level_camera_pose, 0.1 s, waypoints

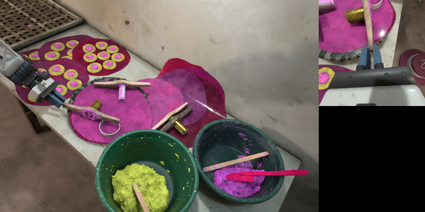R -319 784 627, 79 50 -35, -31 -16 -94, 11. Camera 857, 8 77 63, 99 -10 0
R420696407579550465469484406011

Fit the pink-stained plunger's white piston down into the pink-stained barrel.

R418696407579550465469484406000
